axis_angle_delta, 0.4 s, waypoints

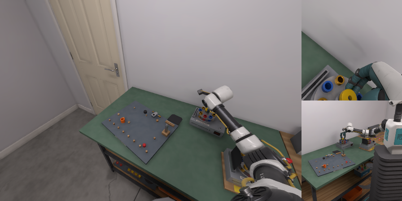R 462 -610 992, 1 0 -100, 68 -73 0, 26, tips 15 26 124, 24 68 125, 6 68 125, -9 41 57, -21 41 52. Base. Head -22 38. Camera 75 -39 1524, 73 -29 -62, -38 -93 0

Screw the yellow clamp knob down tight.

position: 0.0 0.0 0.0; rotation: 0.00 0.01 -1.00 50.9; gripper: 1.2; thumb: 0.2 1.7 -0.5; index: -0.1 -0.9 -0.2; middle: 0.0 -0.9 -0.3; ring: -0.1 0.3 -0.1; little: 0.0 0.1 -0.1
base: 0.0 0.0 -0.1
head: 0.5 0.0
